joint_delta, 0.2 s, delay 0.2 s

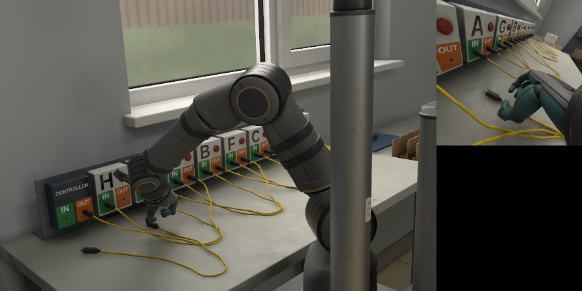R joints -51 23 -29 109 -44 50 148, 511 73 29, 45 5 -89, 10 -100 0, 11, tips 14 23 91, 15 56 92, 5 37 63. Torso joints 449. Base. Camera -392 691 487, 71 -65 -25, -68 -73 -6

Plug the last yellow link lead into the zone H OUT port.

R506531499486506493519501t500500500i500500500m500500500 B500500500
